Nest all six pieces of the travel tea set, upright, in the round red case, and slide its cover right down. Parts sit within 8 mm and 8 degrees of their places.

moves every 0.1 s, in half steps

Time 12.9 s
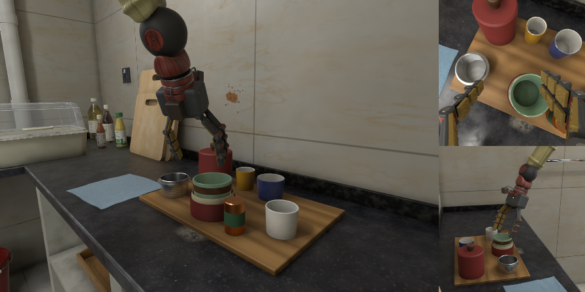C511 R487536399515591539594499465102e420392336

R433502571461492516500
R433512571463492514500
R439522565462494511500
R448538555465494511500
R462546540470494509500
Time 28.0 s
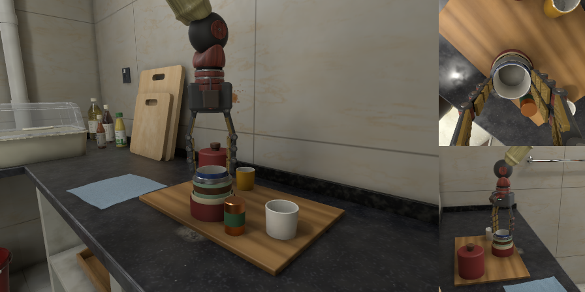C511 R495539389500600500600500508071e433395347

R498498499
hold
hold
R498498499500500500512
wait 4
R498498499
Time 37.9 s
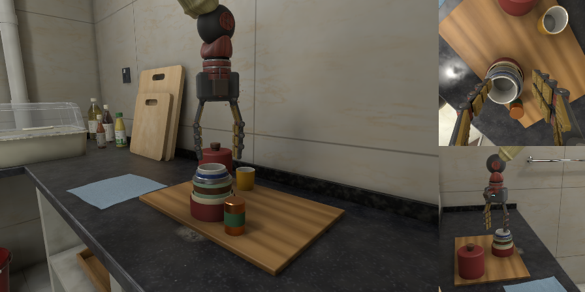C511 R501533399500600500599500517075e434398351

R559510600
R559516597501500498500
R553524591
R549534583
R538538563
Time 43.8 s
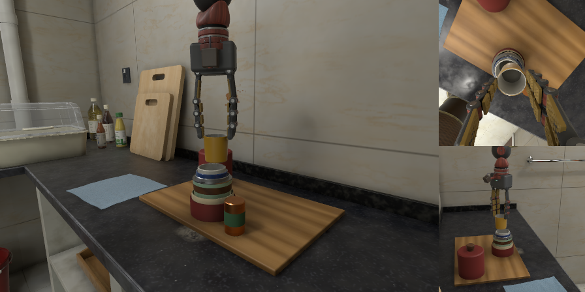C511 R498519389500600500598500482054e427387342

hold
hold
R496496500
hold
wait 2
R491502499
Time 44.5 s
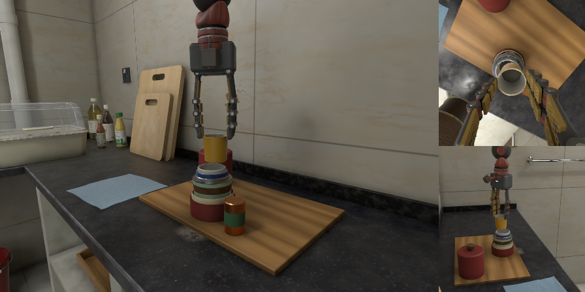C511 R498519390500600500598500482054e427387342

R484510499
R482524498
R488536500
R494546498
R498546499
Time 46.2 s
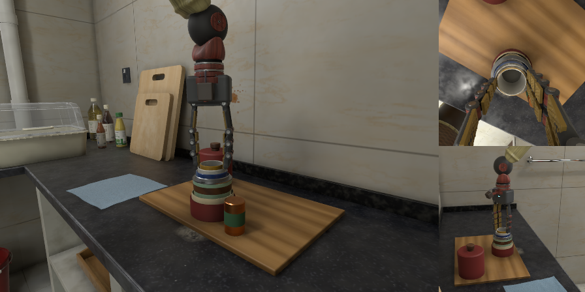C511 R496536389500600500598500482059e431394346

hold
hold
hold
R498490499
R499480497503500499500
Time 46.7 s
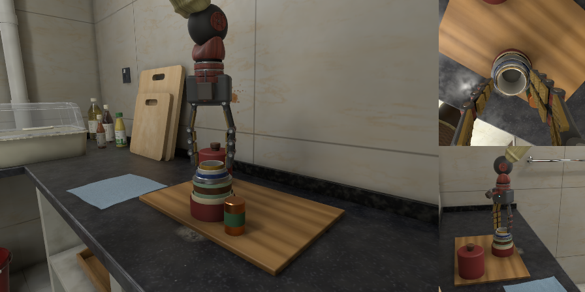C511 R496535389500600500598500482067e431393346

R504472486511502498500
R513474465522506495500
R520482446532508494500
R527492436538510493500
R529506436539510492500
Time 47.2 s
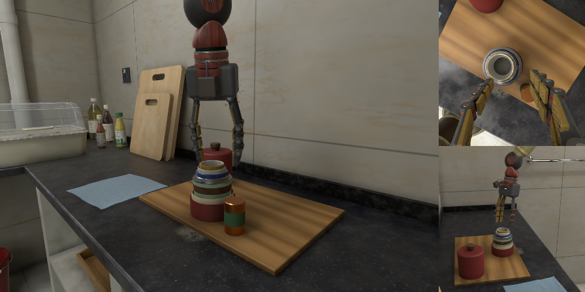C511 R500531379505597523597500476067e430388334

R531514437538510489500
R525524442536510488500
R522530450535510489500
R514534464527508491500
R509532479516506494500e517536480
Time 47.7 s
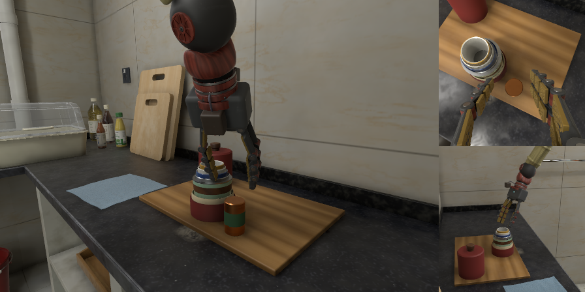C511 R507538367516586548595500468067e432395319

R502522494e517522496
R500510500e513510501
R497500501501500498500
hold
hold
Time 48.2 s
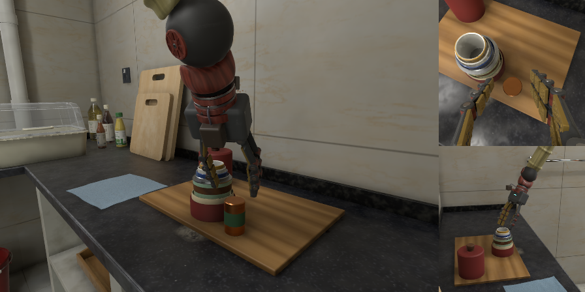C511 R507541366517585549595500467067e434397318

R498502499
R498512499
R498524499
R498528499
R496524500
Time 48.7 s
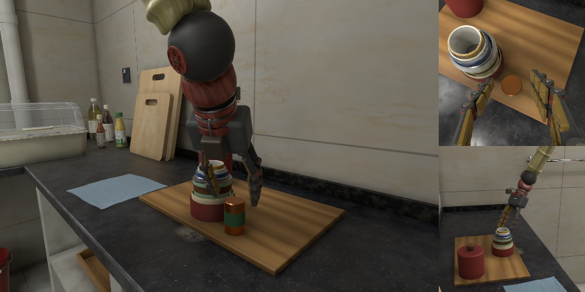C511 R507546366517585549595500468067e436400318

R496514500
R497504501
hold
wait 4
R496498500
hold
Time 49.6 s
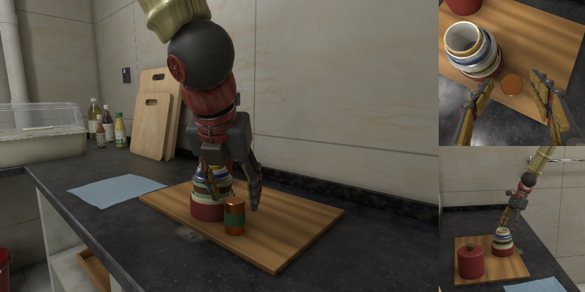C511 R507548366517585549595500467067e437402318

hold
hold
R497496501500500500468
hold
hold
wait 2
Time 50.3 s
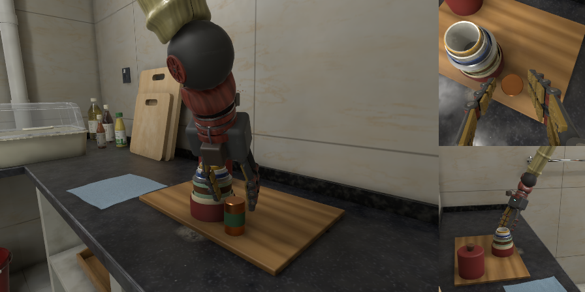C511 R507548366517585549595500467056e437402319

hold
hold
hold
hold
hold
R497490498
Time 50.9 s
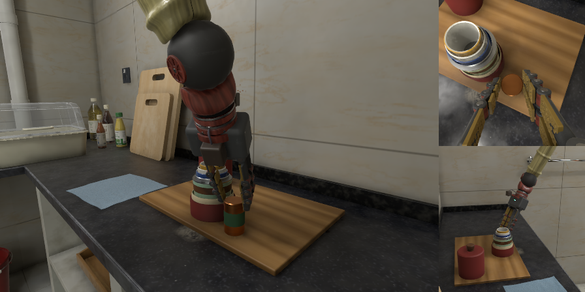C511 R507548366517585549595500467040e437402319

R497480498
R497458501
R498434503500502500500
R502412511
R503402518500504500500
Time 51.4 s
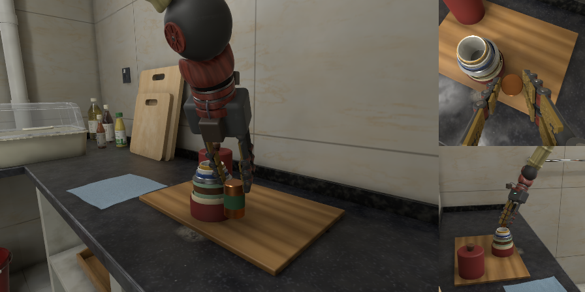C511 R507539366518585549594500466040e432394318

R508400531
R510406544500504500500
R504418560
R489434573500504500500
R467456574500504500500
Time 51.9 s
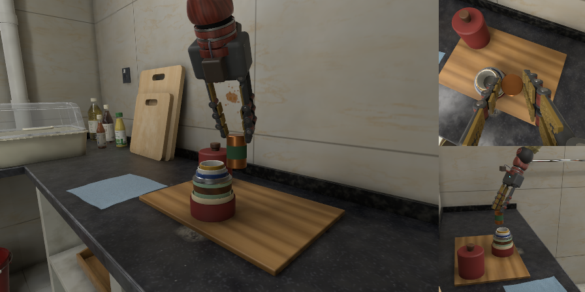C511 R509517377519585548593500464040e423383322

R444480561
R438496541502502501500
R452502524
R472502510
hold
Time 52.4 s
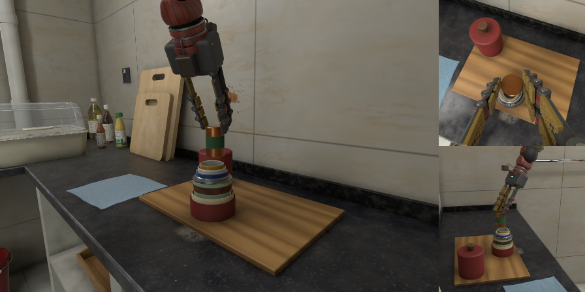C511 R497514389520585548592500461040e416379325

hold
hold
hold
R492502495
R487512491
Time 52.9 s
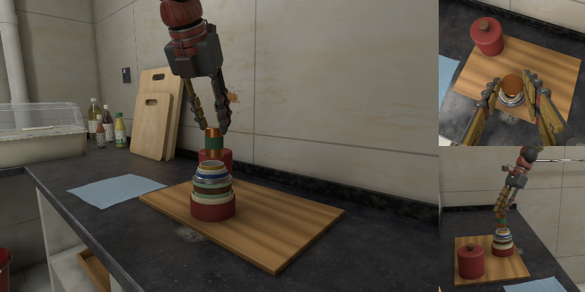C511 R497515389520586548592500462040e416380325

R487528491501500498500
R493538496
R497544498
R498544499
R498540499
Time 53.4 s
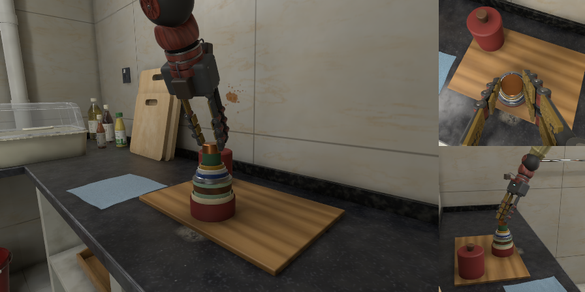C511 R495525388520585548592500462040e419385326

R497534498
R497524498
R497514498
R498504499
hold
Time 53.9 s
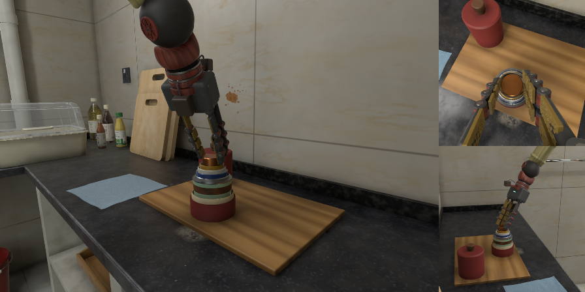C511 R495531388520585548592500462040e422389327

hold
R497498501500500500514
hold
hold
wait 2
R498496499
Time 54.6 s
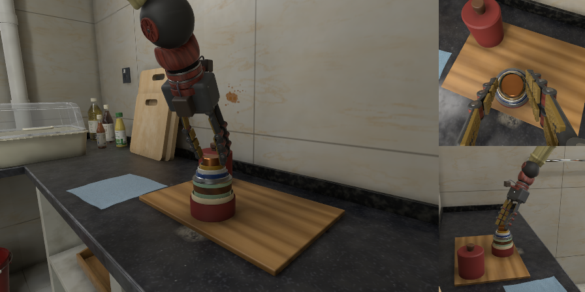C511 R495531388520585548592500462054e422389327

hold
hold
R498494499
R498484499
R498472503
R498464529501498498500
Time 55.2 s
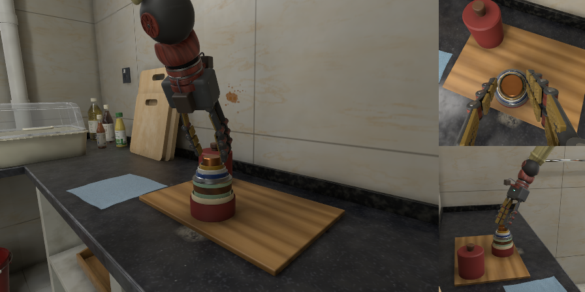C511 R495529388520585548592500462054e421388327

R498464563503496499500
R498472592503492499500
R501480605504492498500
R500488612506492499500
R500490612506492499500
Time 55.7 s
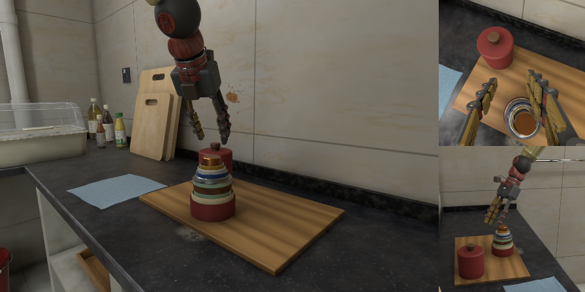C511 R496524410518584551594500467054e422388336

R501492610506492499500
R502496608507492497500
R501500603507492497500
R500504593506492499500
R498508565
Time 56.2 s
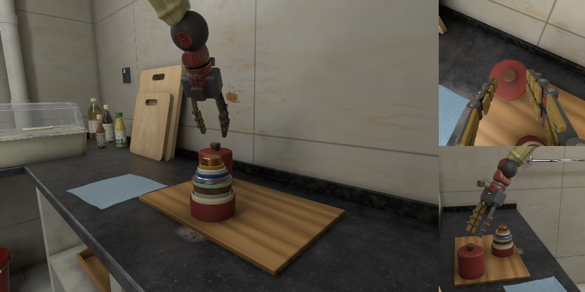C511 R496524437515582555596500474054e426394350

R501510539
R500506514
hold
hold
R500496496501500498500
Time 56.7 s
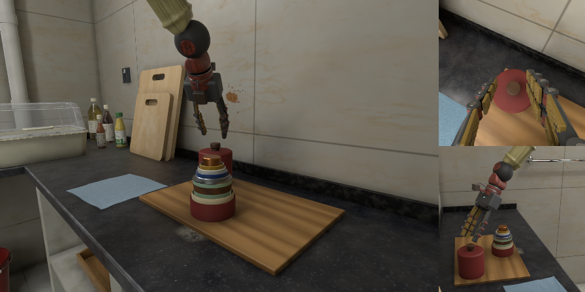C511 R496526442515581556597500474054e427397353

hold
R499502497
R500510496
R500524496
R502536497
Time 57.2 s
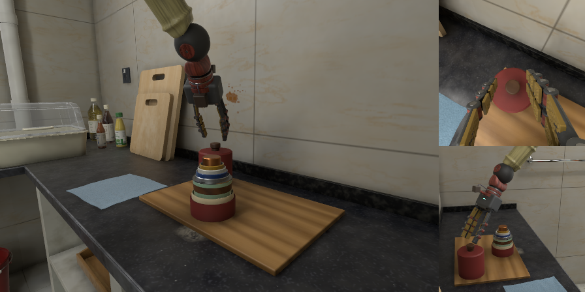C511 R497529442515581556597500474054e427399353

R499536497
R499528497
R498514499
hold
hold
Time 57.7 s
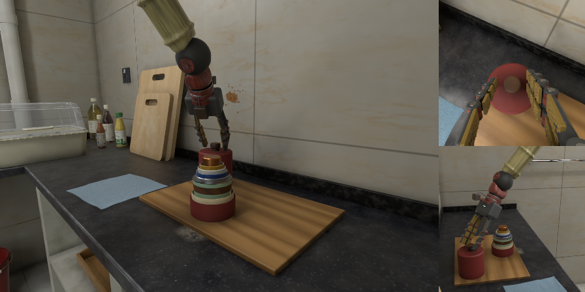C511 R497535442515581556597500474054e429403354

hold
R499496497
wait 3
R500496496
hold
hold
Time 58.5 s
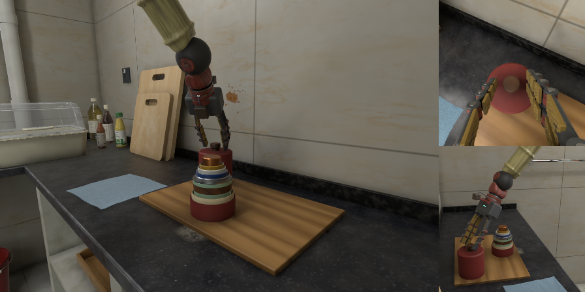C511 R497535441515581556597500474054e429403354

hold
R499498497502500501468
hold
hold
R498496499
hold
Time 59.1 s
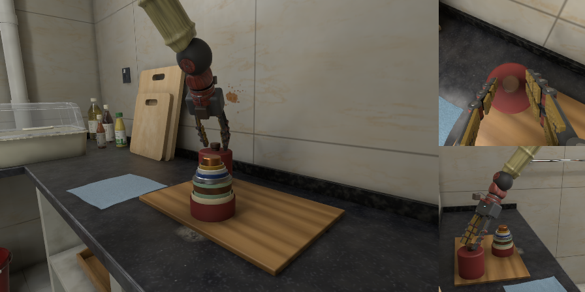C511 R497535441515581557597500474049e429404354

hold
hold
hold
hold
hold
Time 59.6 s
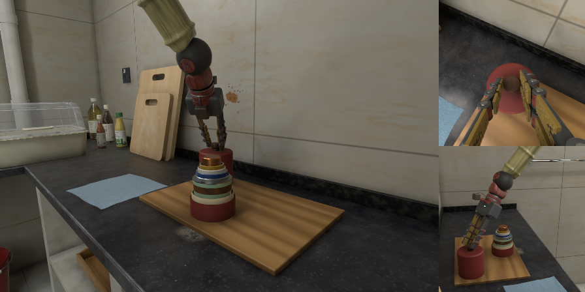C511 R497535442515581557597500474031e429404354

R498494496
R498482496
R499464490501502498500
R501440472501506498500
R500422448500510500500
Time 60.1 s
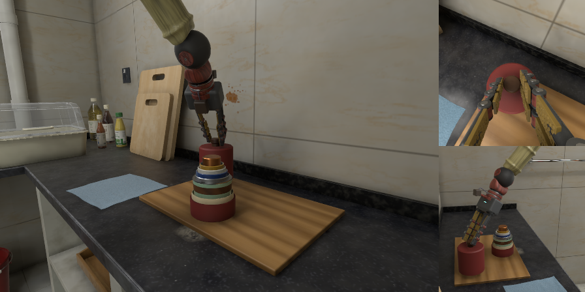C511 R497531441516581557596500473030e427399352

R503410428500512500500
R504410417499512502500
R507414412499512502500
R507416412499512502500
R506422413500512500500
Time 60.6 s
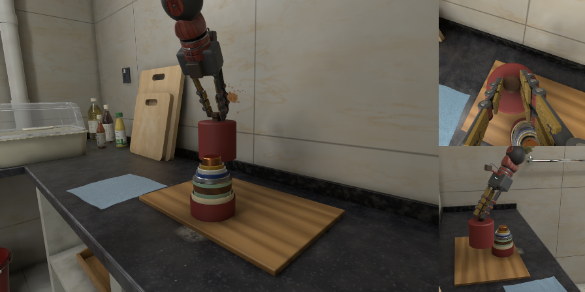C511 R499508420522581555593500462030e418382337

R504428419498510499500
R502446437497508501500
R500464460
R500484481
R500492493
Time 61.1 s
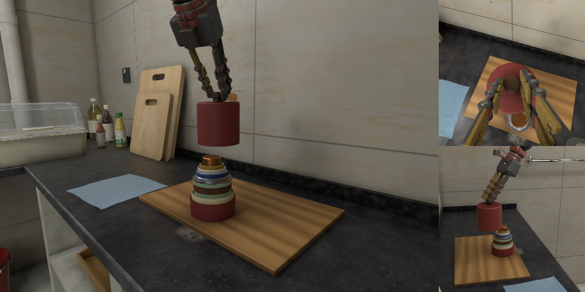C511 R499497407525581553590500457030e411374328

hold
hold
hold
hold
hold
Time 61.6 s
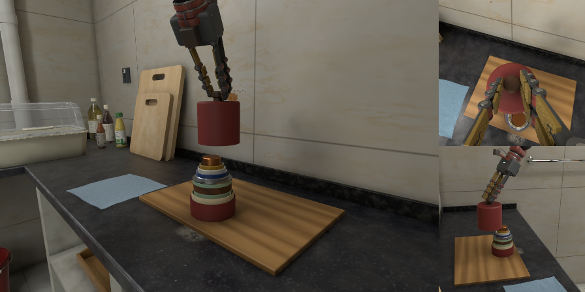C511 R500497407525581553590500457030e411374328

hold
R497496501
hold
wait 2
R494496487
R492496471
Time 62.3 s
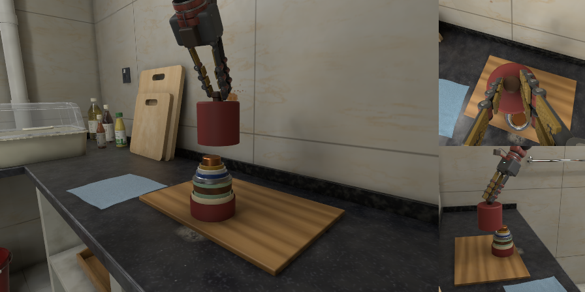C511 R499497406525581553590500457030e411374328

R486498448
R482500429
R479510418
R482520424500500500500
R489538450
